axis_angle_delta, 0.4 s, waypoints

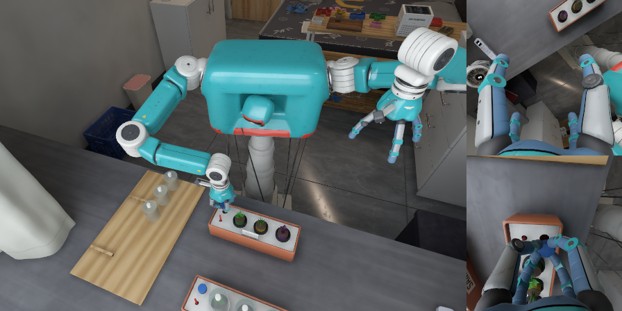R 375 -122 113, -1 -1 -100, -56 83 0, 19, tips 0 -12 122, 16 0 122, 0 21 123, -15 0 122. L 389 302 502, 0 0 -100, 0 -100 0, 126, tips 0 73 123, 73 0 123, 0 -73 123, -73 0 123. Base. Camera 911 19 967, -67 -12 -73, -12 99 -4

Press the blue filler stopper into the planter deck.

right position: 0.1 0.3 -0.8; rotation: 0.45 -0.15 0.88 0.9; gripper: 0.4; thumb: 0.0 3.0 -2.5; index: -4.0 0.1 -3.8; middle: 0.0 -4.5 -4.0; ring: 4.0 0.1 -3.9
left position: 0.0 -0.1 0.0
base: 0.0 0.0 0.0
